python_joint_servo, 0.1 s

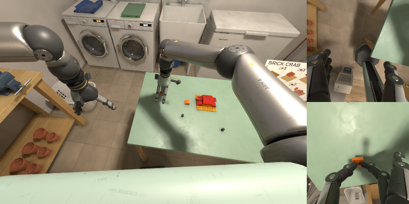R joints 85 9 -106 56 -72 5 -23, 637 -89 898, 1 0 -100, -95 32 -1, 7, tips 0 -11 145, 23 89 140, 0 14 147, -23 90 139. L joints 123 50 -122 129 -73 12 -105, 421 244 1059, 0 0 -100, 0 -100 0, 126, tips 0 76 145, 23 -74 147, 0 -74 147, -23 -74 147. Torso joints 813. Base. Camera 128 -1 1527, 56 -3 -83, -4 -100 0
right.servo_j([1.487, 0.158, -1.856, 0.973, -1.265, 0.089, -0.404])
right.gripper.move(0.007)
right.move_thumb(0.000, -0.011, 0.145)
right.move_index(0.023, 0.089, 0.140)
right.move_middle(0.000, 0.014, 0.147)
right.move_ring(-0.023, 0.090, 0.139)
left.servo_j([2.138, 0.870, -2.125, 2.248, -1.269, 0.211, -1.832])
left.gripper.move(0.126)
left.move_thumb(0.000, 0.076, 0.145)
left.move_index(0.023, -0.074, 0.147)
left.move_middle(0.000, -0.074, 0.147)
left.move_ring(-0.023, -0.074, 0.147)
torso.move(0.813)
base.move(0.000, 0.000, 0.000)

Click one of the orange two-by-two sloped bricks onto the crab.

right.servo_j([1.560, 0.298, -1.901, 1.134, -1.254, 0.127, -0.127])
right.gripper.move(0.000)
right.move_thumb(0.000, -0.002, 0.141)
right.move_index(0.023, 0.088, 0.140)
right.move_middle(0.000, 0.000, 0.141)
right.move_ring(-0.023, 0.085, 0.142)
left.servo_j([2.136, 0.869, -2.125, 2.247, -1.267, 0.209, -1.831])
torso.move(0.814)
